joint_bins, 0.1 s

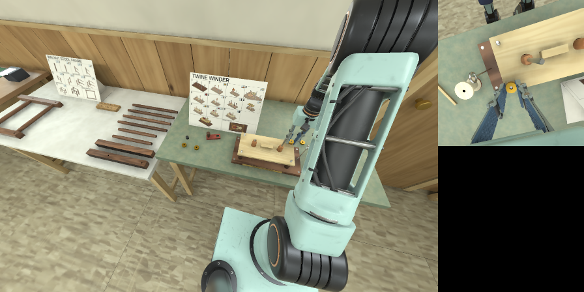R joints -6 36 -20 102 15 46 -22, 514 -78 109, -2 0 -100, -3 100 0, 25. Torso joints 387. Base. Camera -11 154 692, 55 16 -82, 27 -96 0

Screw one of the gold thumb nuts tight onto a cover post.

121 130 118 128 137 130 166 27 128 128 128 128
